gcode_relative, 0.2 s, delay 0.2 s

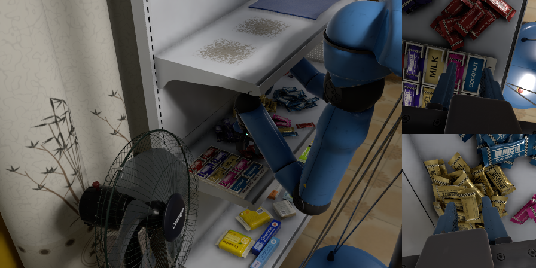R 591 -393 798, 22 -9 -97, -96 13 -23, 37. L 429 -11 808, 10 -33 -94, -99 -2 -10, 37. Base. Camera -126 999 1669, 49 -65 -57, -82 -57 -5

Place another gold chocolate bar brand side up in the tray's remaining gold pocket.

T2 G91 G1 X-0.4 Y-0.1 Z0.0 A0.0 B-0.2 C0.0 S36.9
